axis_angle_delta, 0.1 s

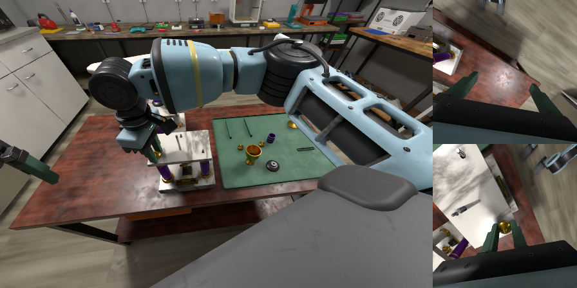R 509 15 177, 0 0 -100, -84 55 0, 25. L 477 265 247, 0 0 -100, 0 100 0, 110. Base. Head -26 49. Camera 208 -34 510, 59 -28 -76, -44 -90 0

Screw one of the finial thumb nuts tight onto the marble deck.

right position: -0.1 -0.1 0.0; rotation: 0.00 0.00 -1.00 27.5; gripper: 1.8
left position: 0.0 0.0 -0.1
base: 0.0 0.0 0.0
